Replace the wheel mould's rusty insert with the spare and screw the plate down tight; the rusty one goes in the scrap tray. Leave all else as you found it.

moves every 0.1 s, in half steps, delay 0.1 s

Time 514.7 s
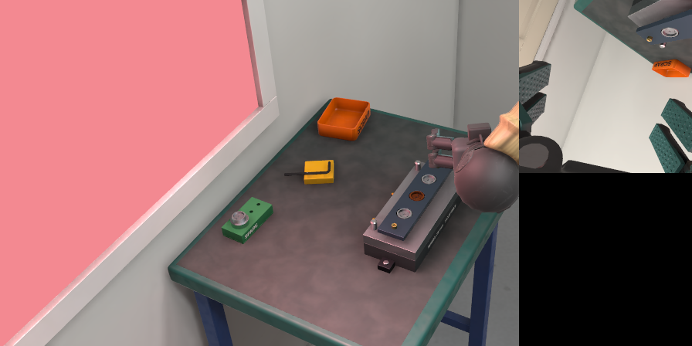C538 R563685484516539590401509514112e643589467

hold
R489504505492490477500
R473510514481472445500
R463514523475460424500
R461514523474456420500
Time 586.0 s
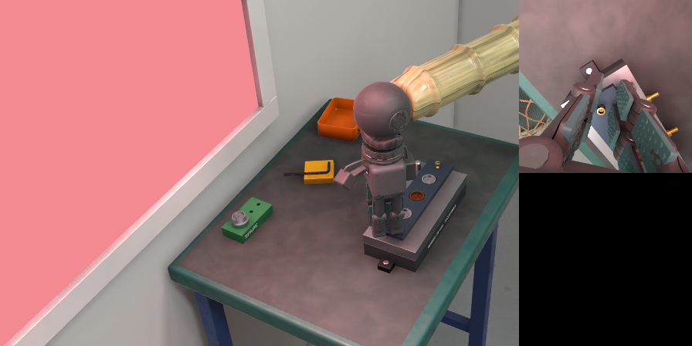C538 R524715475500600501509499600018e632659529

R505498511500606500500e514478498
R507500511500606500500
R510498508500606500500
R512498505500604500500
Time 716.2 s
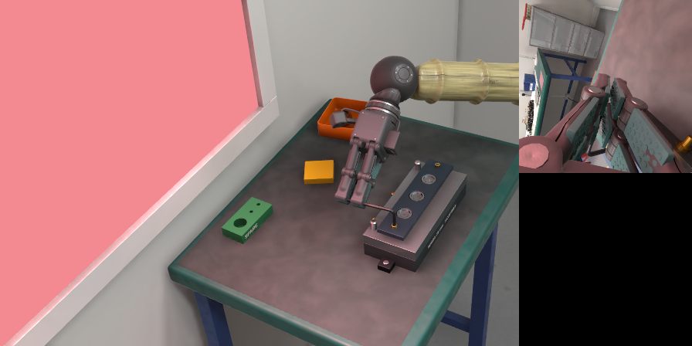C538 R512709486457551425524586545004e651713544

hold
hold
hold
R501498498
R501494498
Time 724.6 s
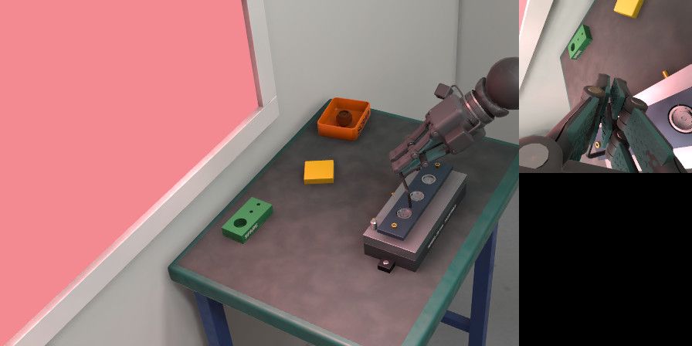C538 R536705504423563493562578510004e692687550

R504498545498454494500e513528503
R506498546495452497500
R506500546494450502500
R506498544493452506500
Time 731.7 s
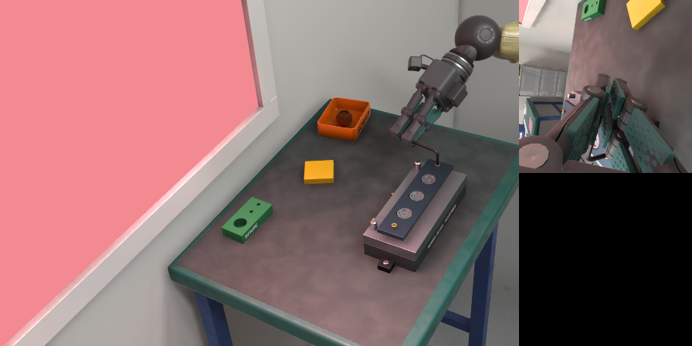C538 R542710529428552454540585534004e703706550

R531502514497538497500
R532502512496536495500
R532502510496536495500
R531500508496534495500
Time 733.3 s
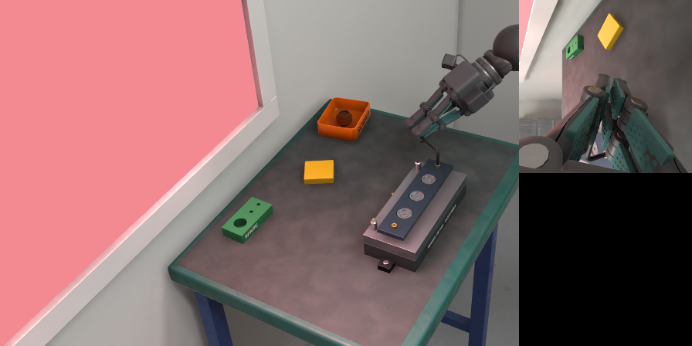C538 R548710532418552477549585519004e715699548

R503488497
R499478498501498498500
R483462498513494494500
R460458499530492488500e432464508
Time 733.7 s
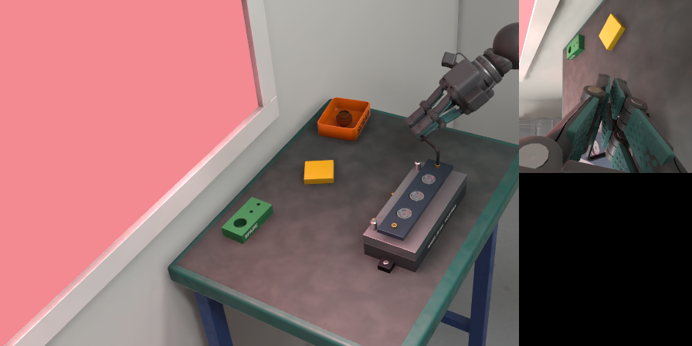C538 R548707532419554477550584521004e712697549

R435466499547488481500e403446508
R423474498558484476500e383432503
R416484498560482471500
R416494498560482469500
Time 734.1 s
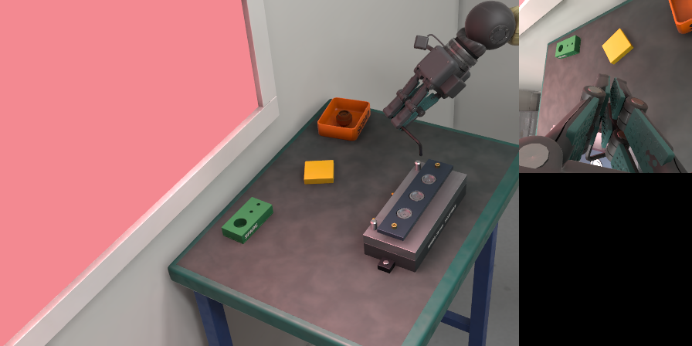C538 R534701532430571491557562554004e688684549

R417502500557478468500
R417506500555476466500
R417512500554476464500
R419518500554476462500
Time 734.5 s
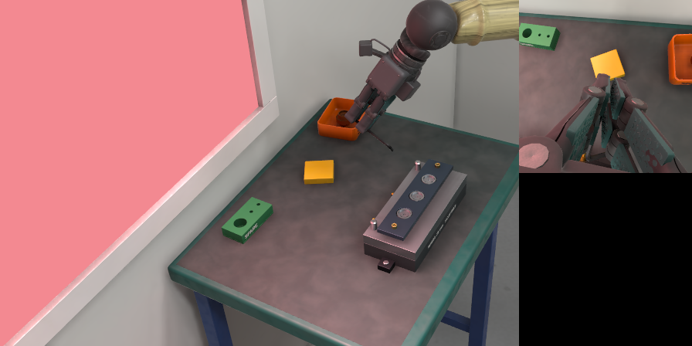C538 R516702532450585513555519581004e659669543

R419526500551474459500
R419536500548474458500e363468434
R419550500544474457500e364488430
R421562499542474455500
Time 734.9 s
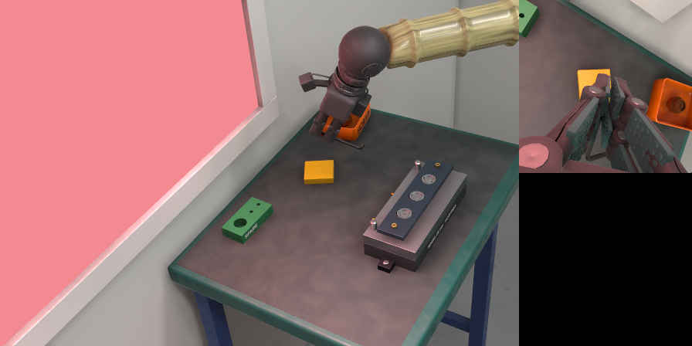C538 R498709532472588537536473590004e630662529

R425572500538476456500
R435572497531480460500
R462546498518488476500
hold
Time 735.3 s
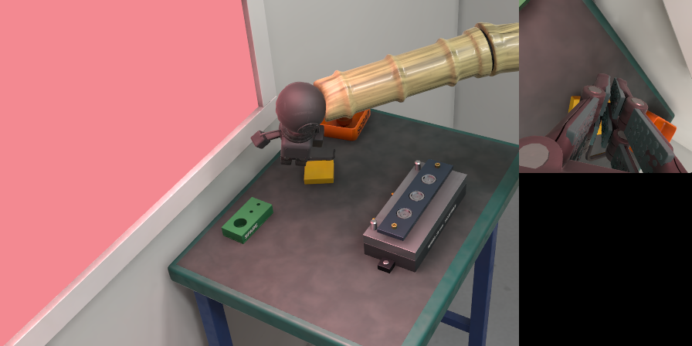C538 R483724532492583555509446584004e607666514

R502498501502498501500
hold
R498506499
R500516500498500499500
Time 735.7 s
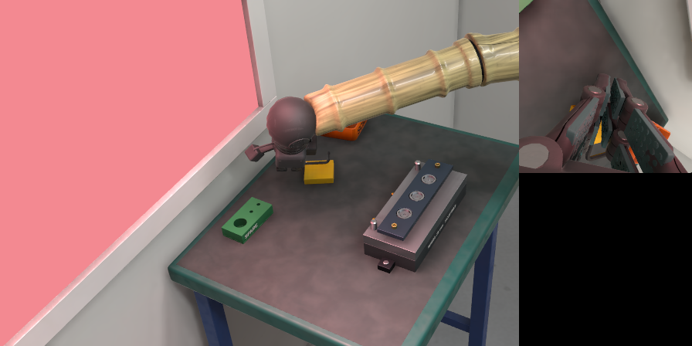C538 R483724532491582557507444582004e607666514

R502528499
R500530500498500501500
R500522500
hold
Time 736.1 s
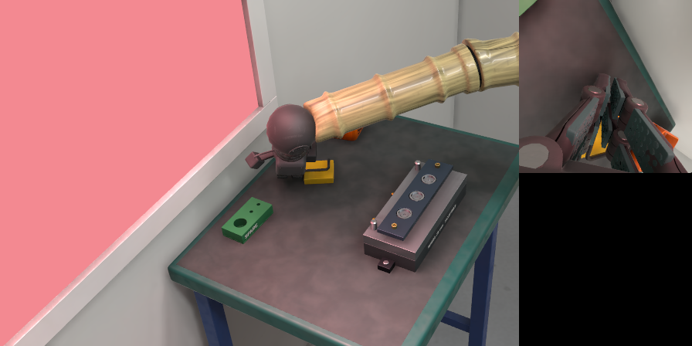C538 R483730532491583555507445583004e607668515

R500502500500500500510
R500500500500500500508
hold
hold
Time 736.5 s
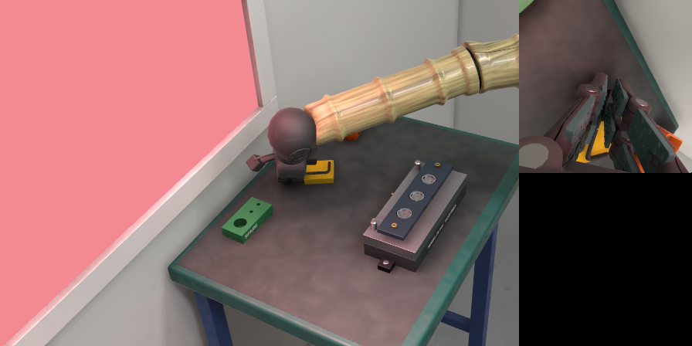C538 R483731532491583555507445583014e607668515

R499496498
R501482487
R504466476500500500504
R509454471
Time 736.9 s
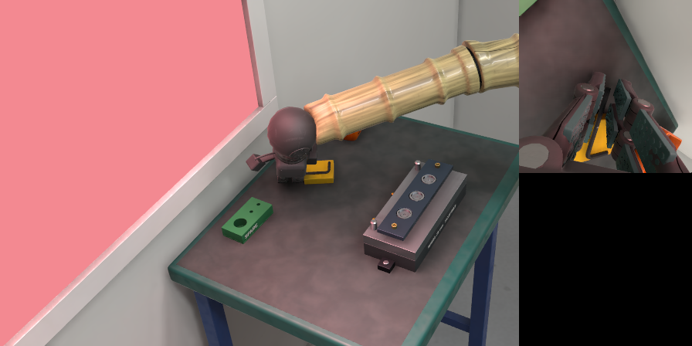C538 R483728530491583555507445583014e607666514

R513446472500500500521e513474501
R525426470
R537410469500502500530
R542400465
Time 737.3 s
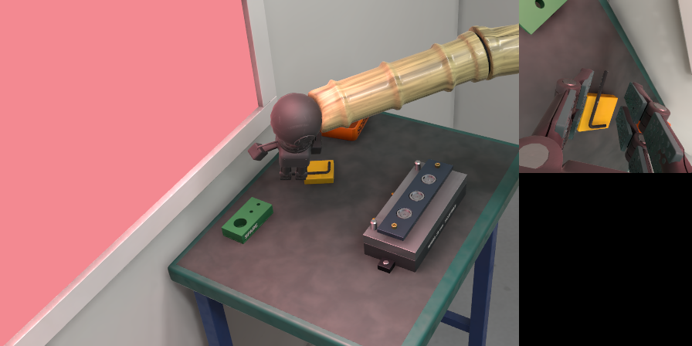C538 R488714524491583556507445583042e612657515

R541408468
R526444482
R509482495498500499500
hold
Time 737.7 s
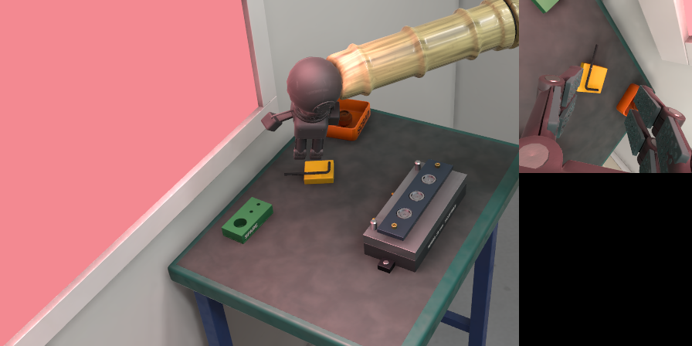C538 R495698519491583556508445583060e617649515

hold
hold
hold
hold
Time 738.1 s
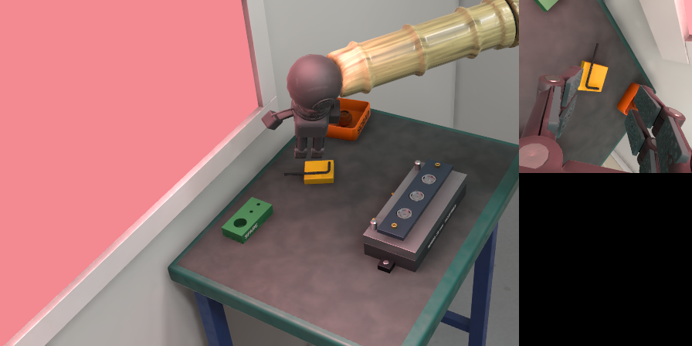C538 R495698519491583555508446584060e617649515

hold
hold
hold
hold
